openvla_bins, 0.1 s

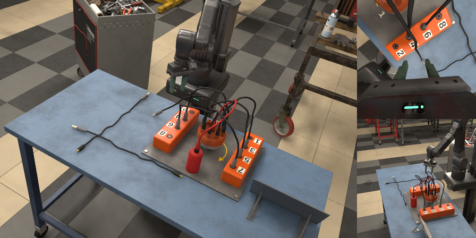R -6 -132 1506, -15 84 52, -81 19 -55, 46. Base. Camera 1028, 14 -77 -62

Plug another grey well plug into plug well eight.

113 134 138 134 115 115 107 128 128 128
